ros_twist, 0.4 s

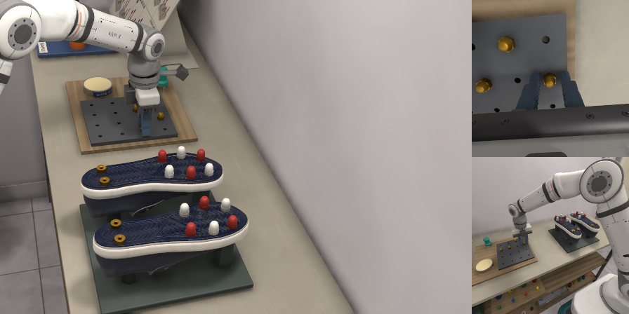R 531 334 816, 0 0 -100, 1 -100 0, 28. Base. Camera 281 -868 1663, 30 74 -60, 95 -31 10

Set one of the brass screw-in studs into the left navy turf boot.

twist: {linear: {x: -0.002, y: 0.000, z: 0.000}, angular: {x: 0.00, y: 0.00, z: 0.00}}
gripper: {position: 0.000}
cmd_vel: {linear: {x: 0.000, y: 0.000}, angular: {z: 0.000}}
